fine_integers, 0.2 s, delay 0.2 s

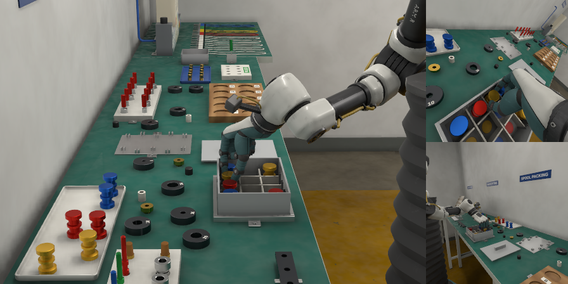R 265 -455 52, 21 -3 -98, -3 -100 2, 14, tips 16 27 124, 16 66 125, 7 45 62, -10 43 56, -22 42 51. Base. Camera 877 531 551, -47 -81 -35, -86 50 0
26467,-45498,5217,30982,-405,3364,1400,1602,2656,12423,1564,6622,12527,675,4490,6243,-1010,4313,5563,-2188,4178,5101,0,0,0

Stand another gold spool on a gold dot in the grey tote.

26441,-45481,5205,30986,-411,3357,1939,1584,2298,12440,1524,6992,12546,677,4493,6235,-1023,4343,5540,-2147,4177,5102,-15,-7,0
